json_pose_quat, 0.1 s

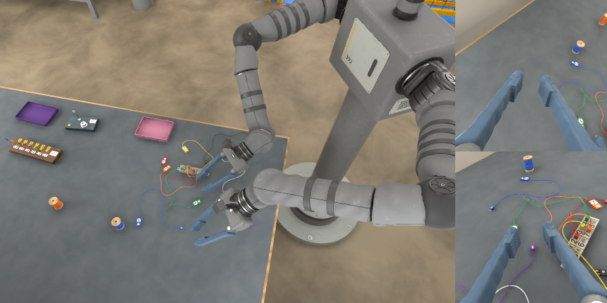R 665 98 44, 88 16 -44, 18 -98 0, 36. L 732 319 186, 77 0 -64, 0 -100 0, 26. Camera 730 610 1016, -16 -52 -84, -95 31 -2
{"right": {"position": [0.665, 0.098, 0.044], "rotation": [0.047, -0.845, -0.076, -0.527], "gripper": 0.036}, "left": {"position": [0.732, 0.319, 0.186], "rotation": [0.000, -0.906, 0.000, -0.423], "gripper": 0.026}}

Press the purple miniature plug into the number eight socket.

{"right": {"rotation": [0.045, -0.845, -0.074, -0.527]}, "left": {"rotation": [0.000, -0.906, -0.001, -0.422]}}
